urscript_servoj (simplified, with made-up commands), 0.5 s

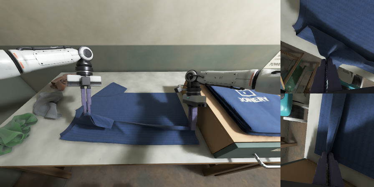R joints 96 35 -121 74 -56 99 -59, 386 -268 835, -64 0 -77, 77 0 -64, 4. L joints 102 33 -113 69 126 -110 68, 417 250 928, -61 0 -79, 44 -83 -34, 4. Torso joints 316. Base. Head 0 43. Camera 153 0 1290, 73 0 -68, 0 -100 0
right: servoj([1.6680, 0.6122, -2.1084, 1.2839, -0.9706, 1.7298, -1.0283])
right: rq_move(247)
left: servoj([1.7755, 0.5727, -1.9731, 1.2043, 2.2038, -1.9241, 1.1871])
left: rq_move(247)
set_torso([0.316])
set_base([0.000, 0.000, 0.0000])
set_head([-0.0008, 0.7519])

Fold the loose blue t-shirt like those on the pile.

right: servoj([1.6626, 0.6100, -2.1065, 1.2717, -0.9652, 1.7365, -1.0389])
right: rq_move(255)
left: servoj([1.7452, 0.5157, -1.9879, 1.0959, 2.1941, -1.9332, 1.1327])
left: rq_move(254)
set_head([-0.0031, 0.7516])
